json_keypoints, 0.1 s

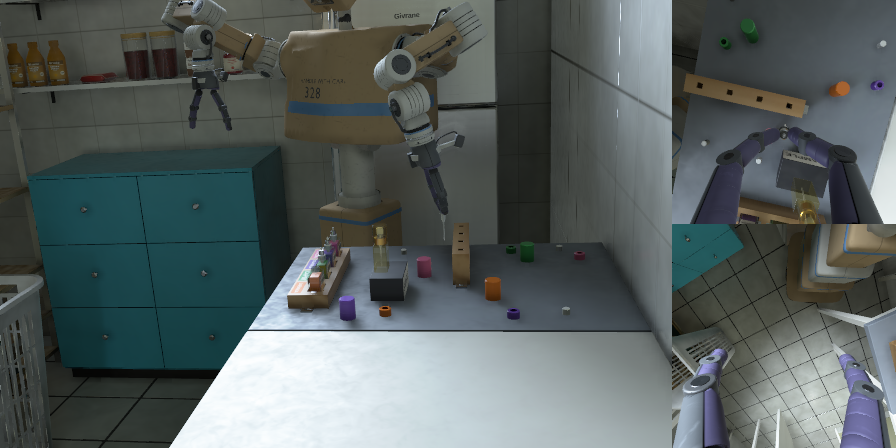R 308 -268 308, 0 0 -100, 0 100 0, 126, tips 0 -74 146, 0 74 147. L 365 503 167, -18 19 -97, 72 70 0, 8, tips 0 13 146, 0 -12 146. Base. Camera 1704 1317 581, -74 -62 -27, -62 78 -7
{"right": {"points": [308.1, -267.7, 427.6, 307.6, -340.6, 307.5, 308.0, -194.5, 307.7], "thumb": [0.0, -74.4, 146.1], "index": [0.0, 73.7, 146.7]}, "left": {"points": [386.4, 480.2, 283.4, 375.2, 512.6, 167.5, 355.1, 493.2, 167.4], "thumb": [0.0, 12.5, 145.7], "index": [0.0, -12.1, 146.5]}, "base": [0.0, 0.0, 0.000]}

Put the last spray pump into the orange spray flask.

{"right": {"points": [308.8, -268.7, 427.2, 308.2, -341.4, 307.0, 308.5, -195.3, 307.5], "index": [0.0, 73.6, 146.8]}, "left": {"points": [404.0, 432.6, 290.2, 399.4, 464.7, 174.2, 381.3, 456.0, 174.3], "thumb": [0.0, 9.5, 144.3], "index": [0.0, -7.3, 144.4]}, "base": [0.0, 0.1, 0.000]}
